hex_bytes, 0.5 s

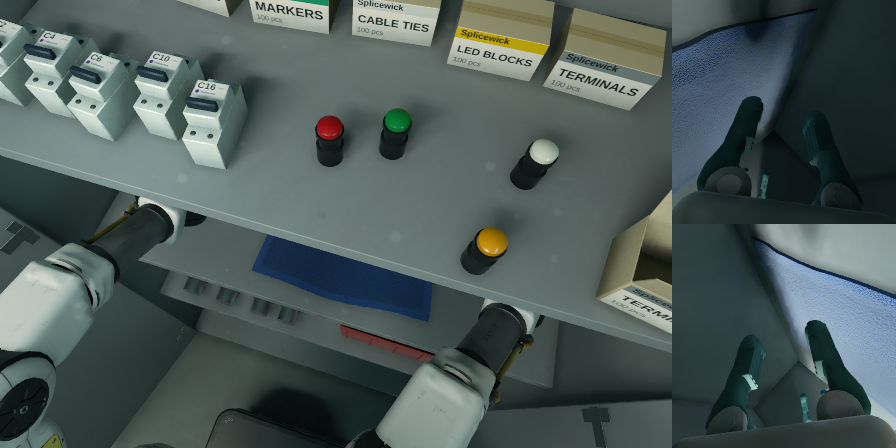R 203 650 300, -19 56 81, -19 79 -58, 35. L -95 650 394, 61 56 56, 19 -79 58, 35. Camera 1504, 0 91 41, 100 0 0

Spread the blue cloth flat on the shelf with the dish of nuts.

62CACC37D71979587A8216355363778F478C5FF835
